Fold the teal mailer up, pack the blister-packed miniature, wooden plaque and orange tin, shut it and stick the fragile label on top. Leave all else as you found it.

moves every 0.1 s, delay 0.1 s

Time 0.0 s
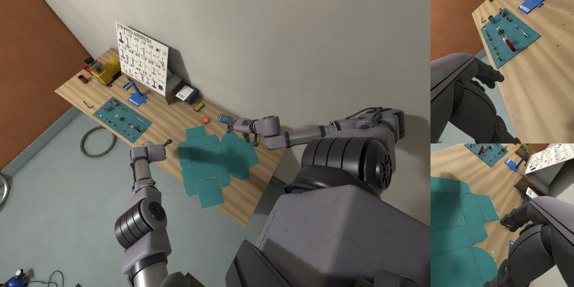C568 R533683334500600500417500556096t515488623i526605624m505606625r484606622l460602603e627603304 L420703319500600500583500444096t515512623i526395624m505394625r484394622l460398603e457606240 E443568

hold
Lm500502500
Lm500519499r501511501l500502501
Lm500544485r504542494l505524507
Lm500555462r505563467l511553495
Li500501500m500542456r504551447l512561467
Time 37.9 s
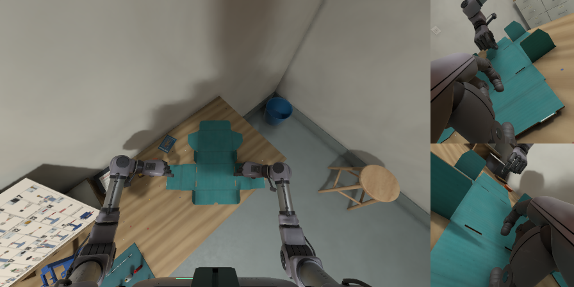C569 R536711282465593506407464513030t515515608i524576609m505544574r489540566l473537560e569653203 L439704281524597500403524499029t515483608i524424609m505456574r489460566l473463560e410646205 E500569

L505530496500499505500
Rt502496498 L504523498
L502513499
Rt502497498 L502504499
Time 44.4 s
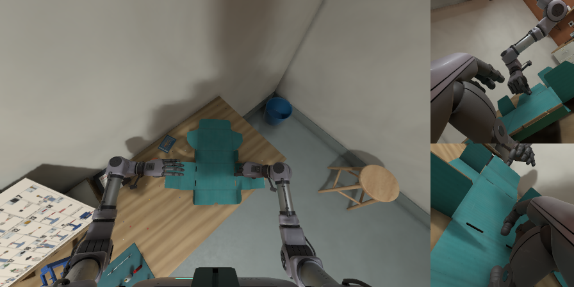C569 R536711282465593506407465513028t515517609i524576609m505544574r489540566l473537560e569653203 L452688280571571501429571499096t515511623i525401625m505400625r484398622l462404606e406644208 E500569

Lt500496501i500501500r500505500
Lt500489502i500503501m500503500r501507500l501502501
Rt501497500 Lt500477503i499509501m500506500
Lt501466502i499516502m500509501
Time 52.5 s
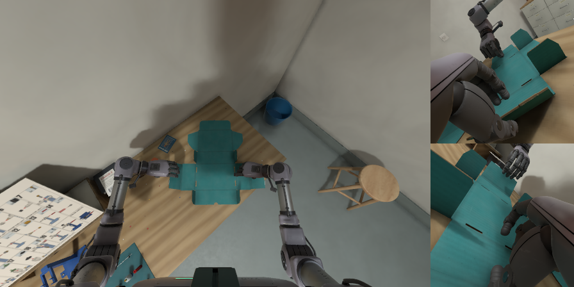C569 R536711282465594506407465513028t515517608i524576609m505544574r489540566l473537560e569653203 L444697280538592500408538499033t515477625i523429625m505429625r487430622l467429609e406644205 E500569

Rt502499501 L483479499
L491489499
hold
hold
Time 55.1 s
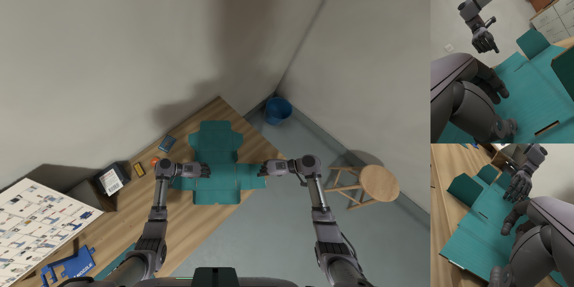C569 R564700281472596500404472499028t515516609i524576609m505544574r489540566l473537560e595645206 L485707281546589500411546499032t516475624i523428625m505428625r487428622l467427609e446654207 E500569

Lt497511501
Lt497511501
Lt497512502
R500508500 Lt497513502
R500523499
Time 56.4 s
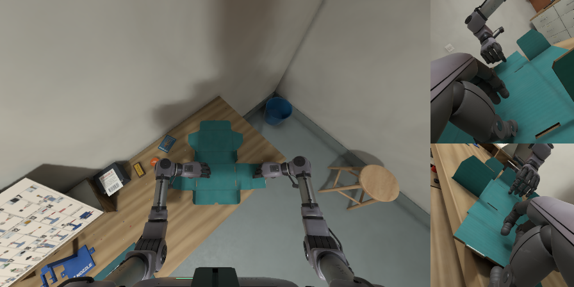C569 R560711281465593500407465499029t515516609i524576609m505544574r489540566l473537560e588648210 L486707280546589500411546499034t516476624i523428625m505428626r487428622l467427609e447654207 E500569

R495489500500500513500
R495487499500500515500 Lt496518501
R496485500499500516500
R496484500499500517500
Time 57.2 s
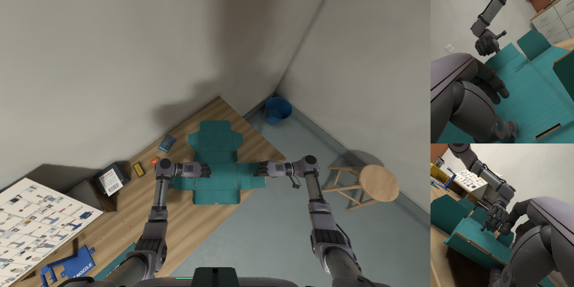C569 R554698281427568500432427499028t515516609i524576609m505544574r489540566l473537560e593645216 L486707280547588500412547499035t515478624i523428625m505428625r487428622l467427609e447654207 E500569

R499499500 Lt495519501
hold
Lt495520501
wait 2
R498500500t500502499
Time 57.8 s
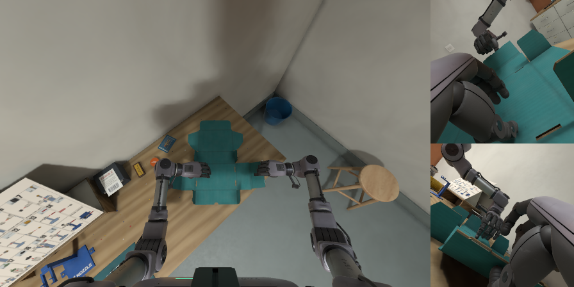C569 R554697281426567500433426499029t516516609i524576609m505544574r489540566l473537560e593645216 L486707280547588500412547499035t515478625i523428625m505428626r487428622l467427609e447654207 E500569

R498500500500500501500
Lt495520500
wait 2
Rt500499502i500501502m500500501
Rt500496508i500507510m500501512r500499505l500500501 Lt494520499
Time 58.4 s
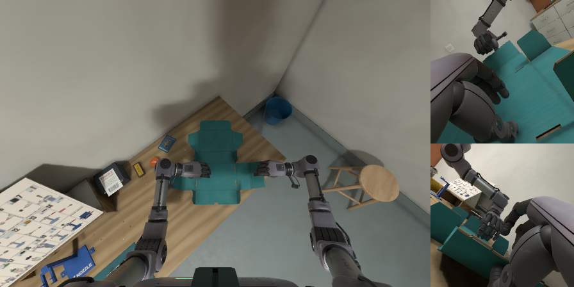C569 R554697281425567500433425499028t516517608i524576609m505544574r489540566l473537560e593645216 L486707280547588500412547499035t515478624i523428625m505428625r487428622l467427609e447654207 E500569

Rt499487514i501518515m500511532r500501524l501498514
Rt499477514i502523513m500539547r499527550l499510538
Rt500477507i502518505m500559537r496554550l492542547
Rm500551518r495563529l487563529
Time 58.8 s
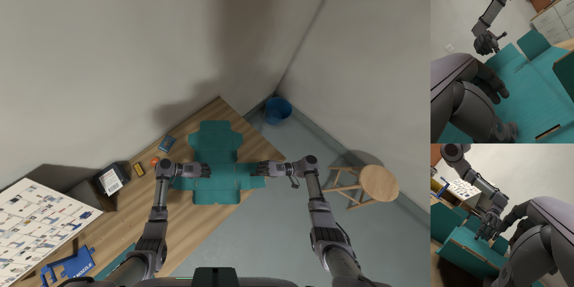C569 R554697281425567500433425499081t514494624i526602626m505577623r488562616l472547599e593645216 L486707280547588500412547499036t515478623i523428625m505428626r487428622l467427609e447654207 E500569

Rt501493499i500504499m500524503l490550507 Lt495519501
Rm500510499r498517498l495524495 Lt495518501
Rr499506499l498510496
Rm500503500 Lt495517501
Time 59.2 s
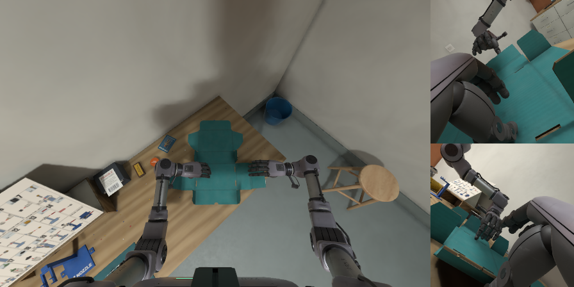C569 R554697281425567500433425499096t515486622i526604625m505605625r484604622l461599605e593645216 L486707280547588500412547499036t515478624i523428625m505428626r487428622l467427609e447654207 E500569

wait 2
Lt496517501
Rt500506502i500499500m500499500r500499500l500498501
Ri500495501m500496500r500496500l501496502
Rm500495500r500495500l501496502
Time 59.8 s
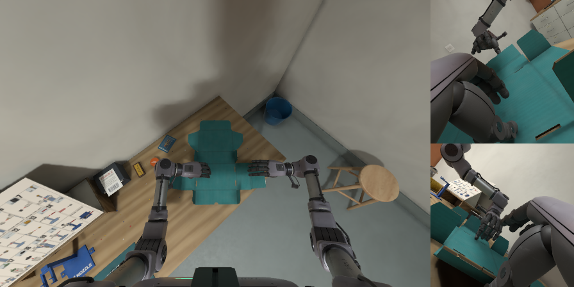C569 R554697281425567500433425499096t515488623i526602626m505606625r484605622l461599605e593645216 L486707280547588500412547499035t515478624i523428625m505428625r487428622l467427609e447654207 E500569

Rt500499500i500499499m500495500
Ri500503498m500495500r500496500
Rm500495500r500496500
Rt500501500i501506498m500501500r500496500
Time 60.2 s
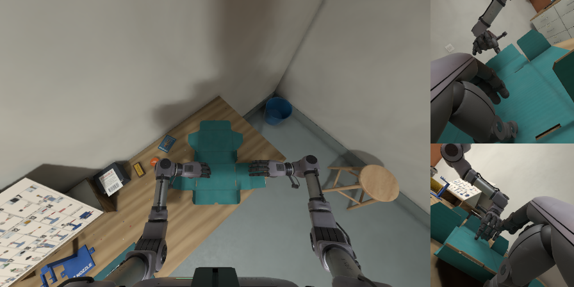C569 R554697281425567500433425499094t515488623i525595627m505599625r484600622l462595607e593645216 L486707280547588500412547499035t515478624i523428625m505428626r487428622l467427609e447654207 E500569

Rt500510503i501505499m500499500
Rt500523504i500498500m500496500
Rt501536504i499489502m500491500
Rt501536501i499485502m500491500
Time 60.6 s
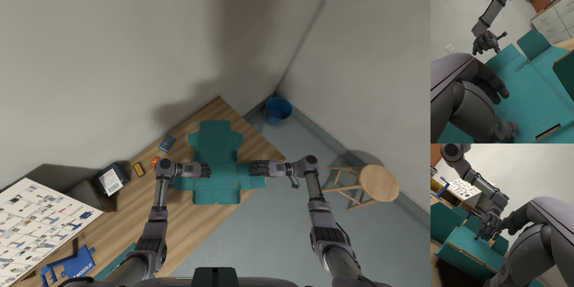C569 R554697281425567500433425499078t515502626i525595627m505596625r485597622l462595607e593645216 L486707280547588500412547499035t515478624i523428625m505428625r487428622l467427609e447654207 E500569

Rt501527498i499487501m500491500r500499500l500499500
Rt501514497i500492499r500495500l501496502
Rt500487498i500495497m500486500r501485500l502492503 Lt495518501
Rt499482497i500501498m500492500r501483500l503486502
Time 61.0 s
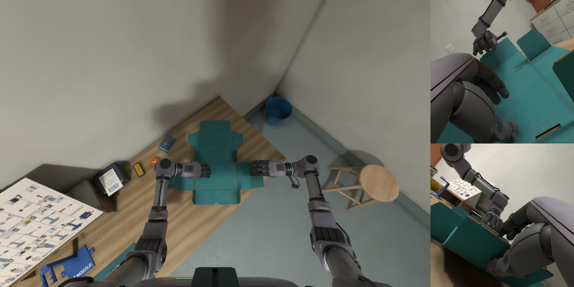C569 R554697281425567500433425499038t515528626i523578628m505583626r485591622l463591608e593645216 L486707280547588500412547499035t515477624i523428625m505428625r487428622l467427609e447654207 E500569

Rt499478497i500503498m500498500r501491500l502491501
Rt500482497i501507499m500507500r500502500l500501499
Rt500482497i501508499m500510500r499508500l498507499
Rt501483498i501510500m500511500r499510500l499507499 Lt495519500
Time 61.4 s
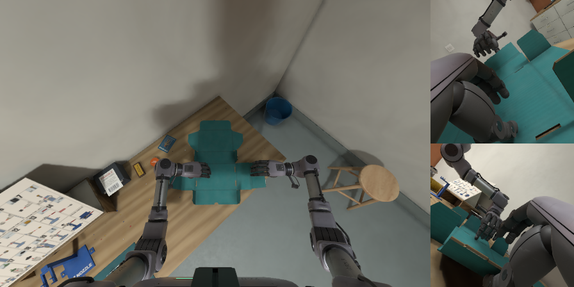C569 R553697281425567500433425499068t515501622i524585626m505585626r486585622l464586609e593645216 L486707280547588500412547499035t515477624i523428625m505428625r487428622l467427609e447654207 E500569

Rt500494501i501511500m500511500r499511500l499506499
Rt500501503i501508500m500508500l499505499
Rt500506503m500505500l499504499
Ri500500499m500499500r500500499l500501500
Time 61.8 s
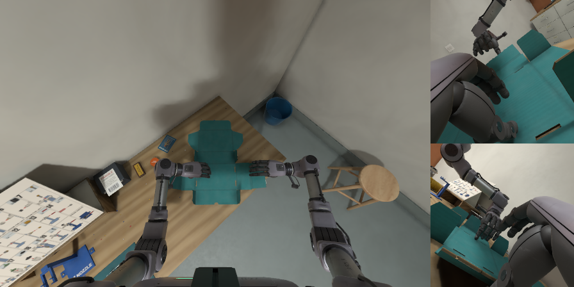C569 R554697281425567500433425499086t515494624i525595626m505595626r485595622l462592608e593645216 L486707280547588500412547499035t515478624i523428625m505428625r487428622l467427609e447654207 E500569

R500500500t500505501i500499500m500499500r500496499l500499500
R501501500t500512501i500495501m500497500r500495500l501497501
R502502500t501523501i499490502m500495500
R502502500t501529499i499486501m500493500
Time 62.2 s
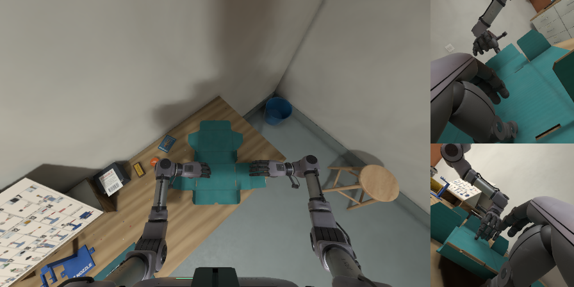C569 R554697281425567500433425499075t515503625i525592626m505594626r485592622l463591608e593645217 L486707280547588500412547499035t515478624i523428625m505428625r487428622l467427609e447654207 E500569

R502501500t501526497i499488500m500493499
R502501500t501518497i500492499
R502501500t499482500i500504499m500497500r501494500l501497501
R502501500t499482501i500498499m500491501r501487500l502489501
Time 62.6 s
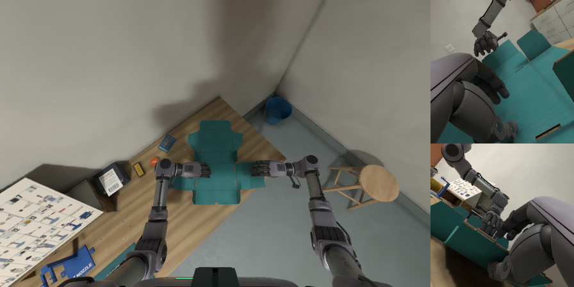C569 R555698281425567500433425499041t516527624i523579626m505586625r485589622l463589609e593645217 L486707280547588500412547499035t515478624i523428625m505428626r487428622l467427609e447654207 E500569

R502502500t499478499i500501499m500495500r501492500l502492501
R502502500t500492499m500499500r500501500l500501500
R502501500t500497500i500499500m500500499r500501500l500502499
R502501500t500506501i500497500m500498500r500496500l501497499
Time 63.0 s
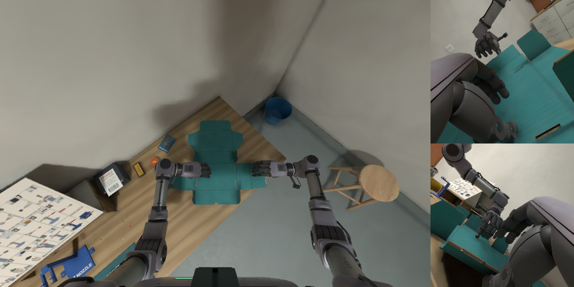C569 R556699281425567500433425499059t515507624i523580625m505581625r486583622l464584610e593645218 L486707280547588500412547499035t515478624i523428625m505428625r487428622l467427609e447654207 E500569

R502502500t501518499i499491499m500494499r501493500l502492500
R502502500t502525497i499488498m500493499r501492500l502492500
R502501499t502526495i499488498m500493499l501495500
R502501499t502522494i499490498m500494499
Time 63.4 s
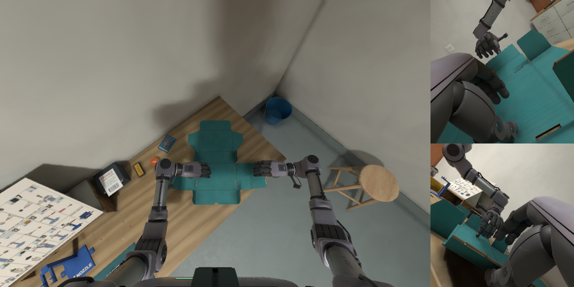C569 R557699281425567500433425499027t516529622i522568624m505574624r487575622l466575609e593644219 L486707280547588500412547499035t515478624i523428625m505428625r487428622l467427609e447654207 E500569

R502502500t501511497i500495499m500497499
R502502500t500502500i500499500m500499500
R502501500t500501500
R502501500t500499500m500501500 Lt495519501
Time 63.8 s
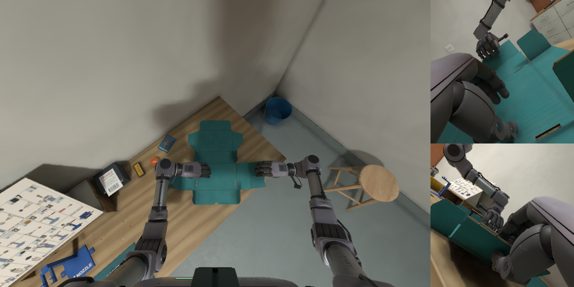C569 R558700281425567499433425500014t517538620i522563623m505571624r487574622l466574609e594644219 L486707280547588500412547499035t515478624i523428625m505428625r487428622l467427609e447654207 E500569

R502501501t500502499
R502502500t500504499i500499500m500499500
R503502500t500502499m500499500
R503501500t500503499
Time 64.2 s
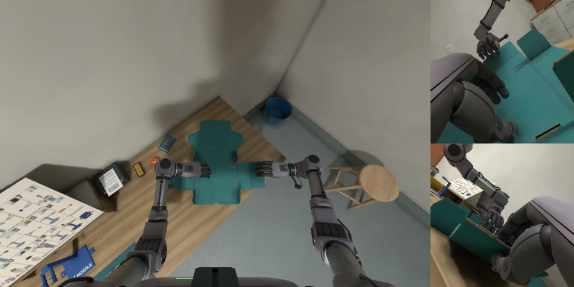C569 R559701281425567500433425499013t517539620i522563623m505571624r487574622l466574609e594644220 L486707280547588500412547499035t515478624i523428625m505428625r487428622l467427609e447654207 E500569

R502501500t501500500m500501500
R502501500t500502500m500500499
R502501500t500499500i500501500m500501500
R502502500t500502499i500500499m500499500
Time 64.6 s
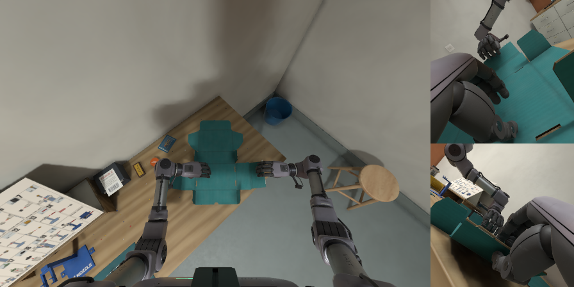C569 R560701281425567500433425499012t517540620i522562623m505571623r487574622l466574609e594644221 L486707280547588500412547499035t515478624i523428625m505428625r487428622l467427609e447654207 E500569

R502502500t500500499i500501500m500500501
R502501500t501505498i500498499m500499500
Rt501509497i500495499m500496500
R501500500t501515494i499486497m500487498r500496500l501496500 Lt495520500
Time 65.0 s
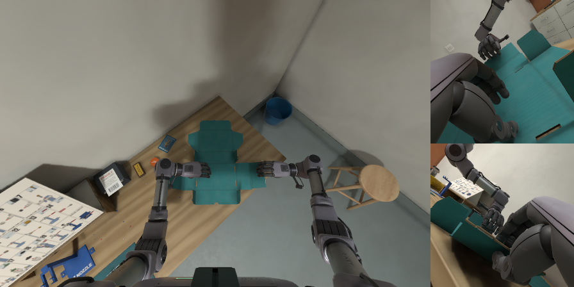C569 R561702281425567500433425499010t517541619i522562622m505571624r487574622l466574609e594643222 L486707280547588500412547499035t515478624i523428625m505428625r487428622l467427609e447654207 E500569

Rt501513495i499487497m500487498r501493500l501493500
Rt501512495i499487497m500489499r501490500l502490500
Rt502514493i499485495m500493499r501489500l502490500
Rt502516492i499485495m500494499r501489499l502489500
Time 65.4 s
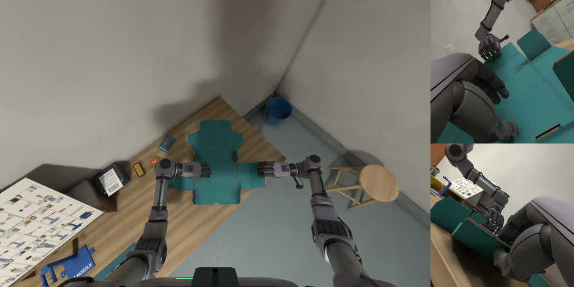C569 R561702281425567500433425499000t517544619i521557623m505558623r488564622l468565609e594643222 L486707280547588500412547499035t515478624i523428625m505428625r487428622l467427609e447654207 E500569

Rt502518491i499485494m500494498r501491499l502492500
Rt503519490i499484494m500494498r501494500l501494500
Rt503520490m500493498r500496498l501496500
R500500501t503521490i499484494r500495498
